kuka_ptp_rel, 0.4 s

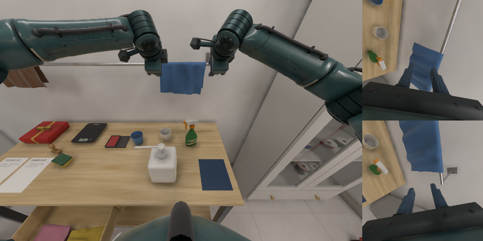R joints 98 30 -73 90 52 -83 -34, 636 -125 1292, 80 0 -60, 60 1 80, 39. L joints 117 25 -99 87 65 -70 -21, 636 91 1292, 80 1 -60, 60 0 80, 39. Torso joints 486. Base. Head 0 38. Camera 116 0 1427, 79 0 -62, 0 -100 0

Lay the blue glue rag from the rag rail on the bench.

R: PTP_REL {A1 0.22, A2 -6.46, A3 -0.61, A4 -14.39, A5 -3.02, A6 8.11, A7 -5.59}
L: PTP_REL {A1 -2.53, A2 -5.41, A3 -0.41, A4 -14.12, A5 -1.58, A6 6.45, A7 -5.98}
